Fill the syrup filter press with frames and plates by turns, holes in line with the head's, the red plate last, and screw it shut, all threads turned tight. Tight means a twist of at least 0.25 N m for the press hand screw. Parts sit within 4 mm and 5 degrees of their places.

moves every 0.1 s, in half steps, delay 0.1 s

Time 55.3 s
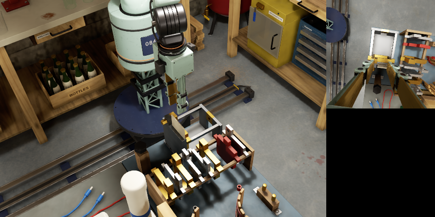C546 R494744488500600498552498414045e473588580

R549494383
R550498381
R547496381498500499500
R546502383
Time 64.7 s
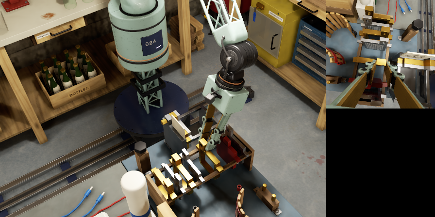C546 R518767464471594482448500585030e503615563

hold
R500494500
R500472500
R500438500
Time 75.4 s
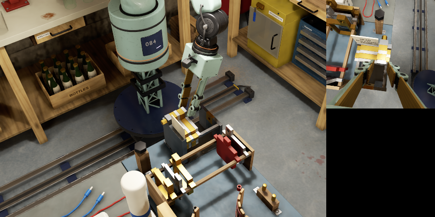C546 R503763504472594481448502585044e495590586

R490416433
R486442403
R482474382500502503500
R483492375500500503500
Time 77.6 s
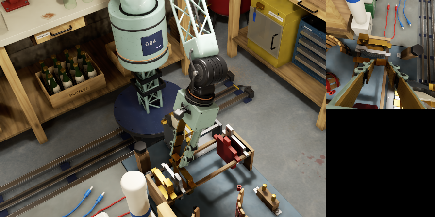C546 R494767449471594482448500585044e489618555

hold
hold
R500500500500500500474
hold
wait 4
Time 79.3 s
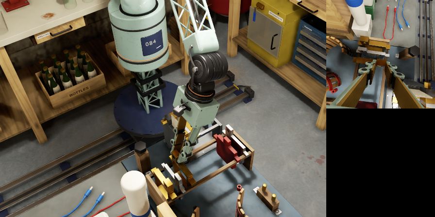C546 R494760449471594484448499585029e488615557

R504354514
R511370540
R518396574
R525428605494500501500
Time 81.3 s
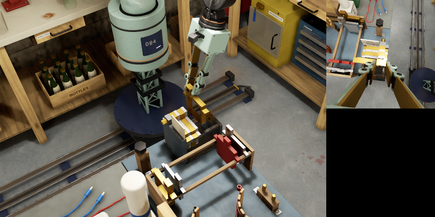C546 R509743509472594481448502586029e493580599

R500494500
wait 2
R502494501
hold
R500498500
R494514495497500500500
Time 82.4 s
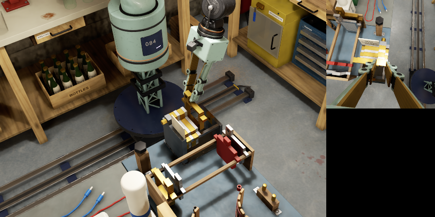C546 R507752507471594481448501586029e494584594

R497560500
R496546499
R496542499
R496524499
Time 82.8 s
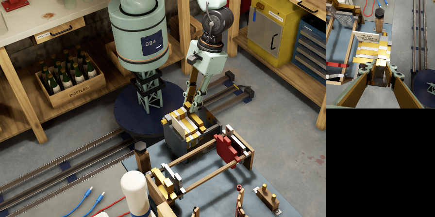C546 R506765506471594481448502586029e498591587

R496512499500500500515
hold
R500500500
hold
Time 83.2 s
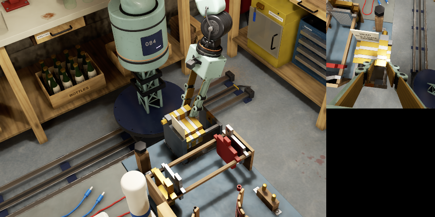C546 R505768506471594481448501586045e498593584

hold
hold
hold
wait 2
R501474498
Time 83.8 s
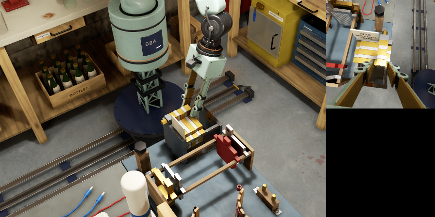C546 R506768506471594481448502586045e498593584

R507446495
R524414483
R544408468
R572422450503500500500
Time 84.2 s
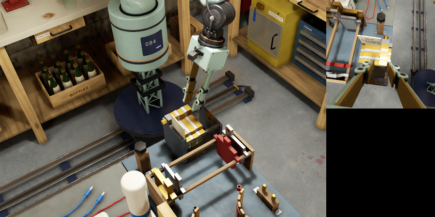C546 R509755504471594480448502585045e497588589

R590446437
R602470425503500500500
R603484424
R600510427
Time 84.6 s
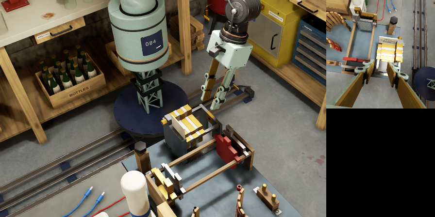C546 R526744491471594483448500586045e502592588

R590544434498500499500
R563584454
R534606474
R513600490
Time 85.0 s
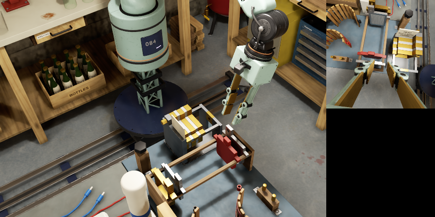C546 R542755480470594485449498586045e514607577

R504574495
R500538500
R499516502498498496500
hold
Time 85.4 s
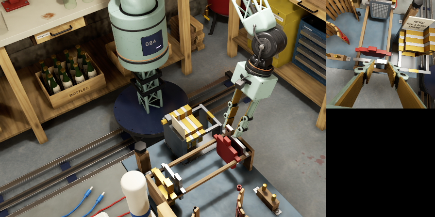C546 R543768479471594483449499586045e518615571

hold
hold
hold
R500500500500500500474
hold
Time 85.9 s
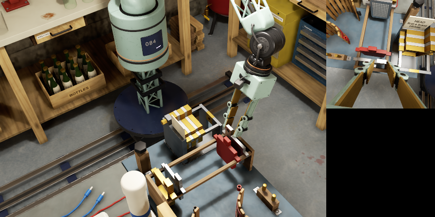C546 R543768479472595483448500585045e517614572

hold
hold
hold
hold
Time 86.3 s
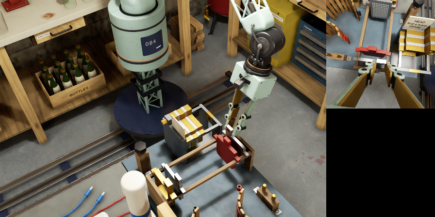C546 R543768479472595483448500585030e517614572

R500486500
R500458500
R498418499
R499380502
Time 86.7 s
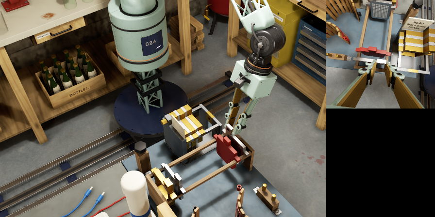C546 R543765479472595483448500585029e516613573

R486372514
R463384539
R437426565
R419470587
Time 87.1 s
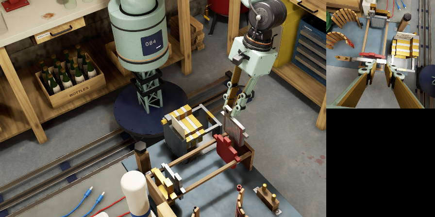C546 R540742482473595483448501585029e510599582

R409506596
R408522598503502503500
R419520587503502503500
R437516568
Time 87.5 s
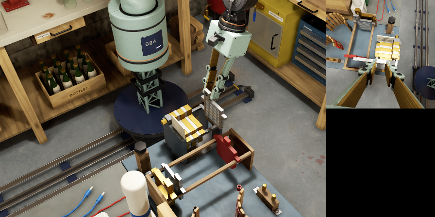C546 R522740501474594480447503585029e499585596

R459510541
R482504519
hold
hold
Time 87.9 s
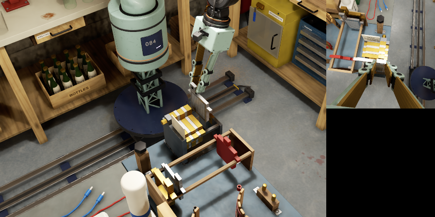C546 R513743511473595481448502585029e494580600

hold
hold
R492514494
R486534489
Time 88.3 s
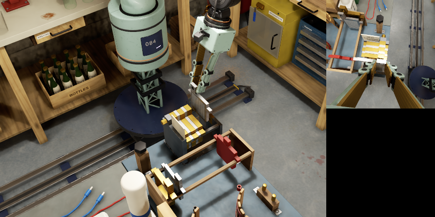C546 R513743511472595482448501585029e495581600

R486564489
R494576495
R497576497497500500500
R497562500
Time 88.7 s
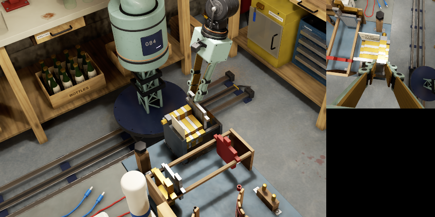C546 R511754509473595483448501586029e497586593

R496550499
R494542498
R494526498
R497512497500500500515
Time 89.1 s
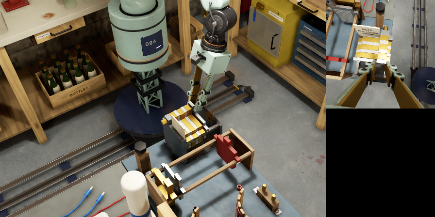C546 R510766509472594482448501586029e500592586

R498502499
hold
hold
hold
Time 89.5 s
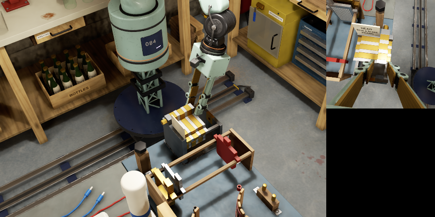C546 R510768508472594482448501586044e500593585

hold
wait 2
R502472501
R500440497
R493410477501500498500
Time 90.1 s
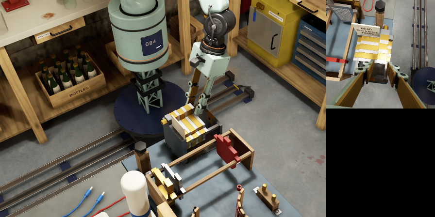C546 R510766508472594482448501586044e500592586

R483406448504500495500
R472434410506500492500
R464466386509502489500
R459494369509502489500
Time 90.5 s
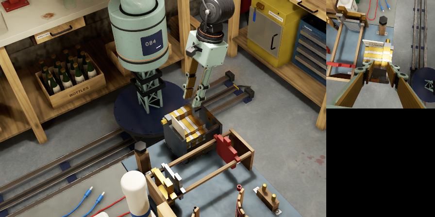C546 R507748499475595483448501585044e491586590

R456496367507500488500
R458492368504498488500
R459496366503498487500
R458498368502500488500
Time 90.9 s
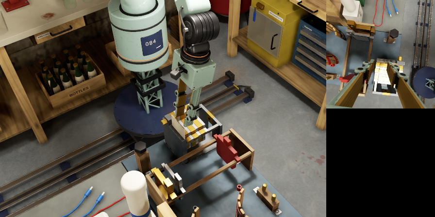C546 R498747473483598491448499586044e483596573

R456498367502500488500
R459498366502500488500
R458500368503500487500
R461506380502500488500
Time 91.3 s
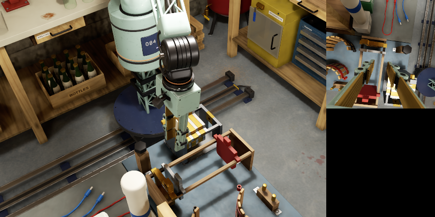C546 R490745447492600497449499586044e475613556

R464518389500500490500
R474546412501500493500
R482588439499500494500
R490610468
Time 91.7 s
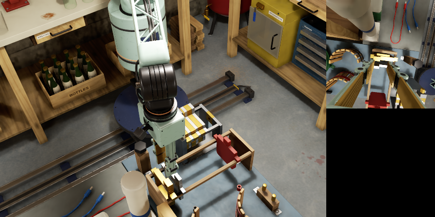C546 R482748425499600501449499586044e468636538

R497596487
R500560497
R500528500
hold
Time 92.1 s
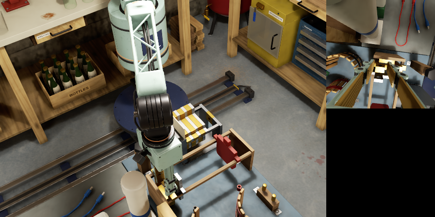C546 R481766421500600501448499586044e467648533

hold
hold
R501502498500500500474
hold
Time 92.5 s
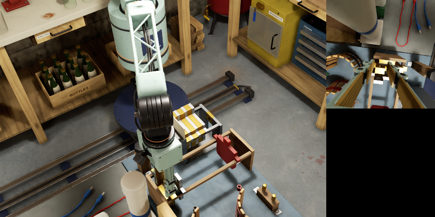C546 R481767421500600500448500586044e467647533

hold
hold
hold
hold
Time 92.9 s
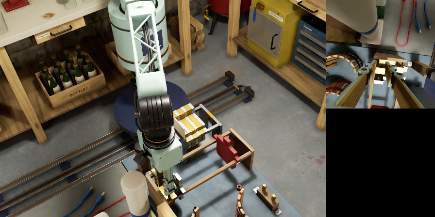C546 R481767421500600500448500586030e467647533

R500484500
R500458500
R499416502
R499380502
